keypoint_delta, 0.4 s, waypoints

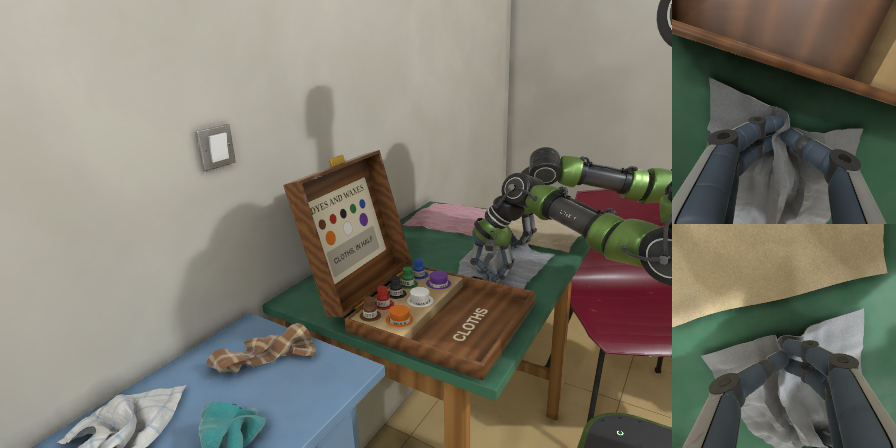R 456 542 1206, 0 100 0, 63 0 -77, 0, tips 0 -4 142, 12 8 145, -12 6 145. L 340 560 1050, 2 100 -1, -89 2 45, 0, tips 0 4 141, 12 -8 144, -12 -10 145. Base. Camera 1357, -3 34 94, 100 10 0

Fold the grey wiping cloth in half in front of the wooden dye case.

R500486499t500512494i500487494m500489495 L502476499497500502497501502t500490495i500512495m500513495 B500500500
